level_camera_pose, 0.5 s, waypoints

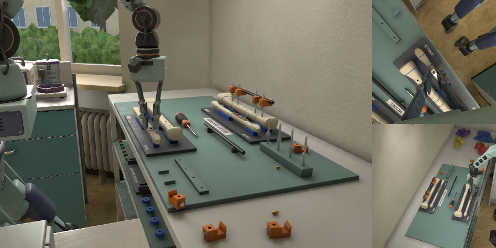R -103 276 927, 0 100 0, -100 0 7, 16. Base. Camera 357, 0 29 96, 100 0 0
R474569482500600500400500507016 B500500500

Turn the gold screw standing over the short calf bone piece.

R474570482500600500400500496008
